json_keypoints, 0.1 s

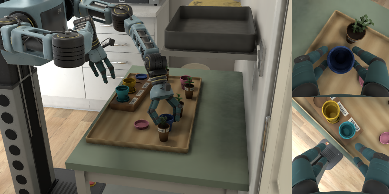R 306 1 159, 21 20 -96, 71 -71 0, 63, tips 19 -40 131, 19 40 131, -19 40 131, -19 -41 131. L 585 -135 54, 27 -46 -85, -86 -51 0, 52, tips 18 34 131, 19 -35 131, -19 -35 131, -19 35 131. Base. Camera 768 -1251 712, -20 87 -45, 98 22 -2
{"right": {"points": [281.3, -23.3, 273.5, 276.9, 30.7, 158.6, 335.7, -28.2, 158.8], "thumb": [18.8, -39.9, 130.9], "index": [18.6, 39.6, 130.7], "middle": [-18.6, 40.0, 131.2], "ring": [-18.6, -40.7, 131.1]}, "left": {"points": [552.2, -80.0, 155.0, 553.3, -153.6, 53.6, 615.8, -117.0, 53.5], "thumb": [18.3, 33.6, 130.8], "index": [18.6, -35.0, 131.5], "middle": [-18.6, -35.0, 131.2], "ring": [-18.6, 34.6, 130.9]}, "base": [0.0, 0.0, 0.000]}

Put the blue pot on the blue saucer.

{"right": {"points": [281.4, -23.2, 273.5, 276.9, 30.8, 158.5, 336.0, -28.5, 158.8], "thumb": [18.8, -40.1, 130.9], "index": [18.6, 39.7, 130.9], "middle": [-18.6, 40.3, 131.1], "ring": [-18.6, -40.3, 131.1]}, "left": {"points": [552.5, -79.6, 153.3, 562.2, -148.4, 52.0, 607.5, -121.9, 51.9], "thumb": [18.3, 22.6, 130.8], "index": [18.6, -23.0, 131.5], "middle": [-18.6, -23.0, 131.2], "ring": [-18.6, 22.6, 130.9]}, "base": [0.0, 0.2, 0.000]}
